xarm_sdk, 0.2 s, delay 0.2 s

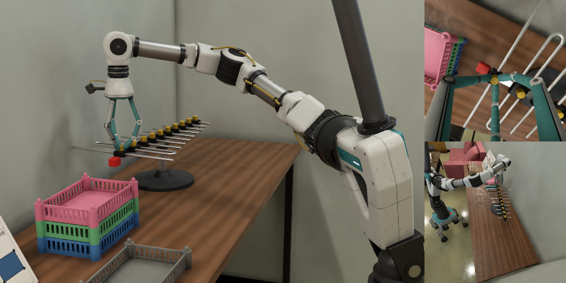R 650 -466 180, 1 0 -100, -61 -80 -1, 11, tips 0 -13 197, 10 5 197, -9 6 197. Base. Camera 723 1166 597, -20 -95 -24, -98 21 0
arm.set_servo_cartesian([649.7, -465.7, 180.0, -179.6, -0.4, -37.2])
arm.set_gripper_position(52)
arm.move_thumb(0.0, -13.4, 197.0)
arm.move_index(9.6, 5.4, 197.4)
arm.move_middle(-9.2, 5.5, 197.2)
base.move(0.0, 0.0, 0.0)

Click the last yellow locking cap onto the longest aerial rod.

arm.set_servo_cartesian([649.0, -467.7, 164.4, -179.9, -0.1, -37.3])
arm.set_gripper_position(152)
arm.move_thumb(0.0, 13.3, 186.5)
arm.move_index(-23.4, -13.3, 179.3)
arm.move_middle(23.0, -13.2, 179.1)
base.move(-0.1, 0.0, 0.0)
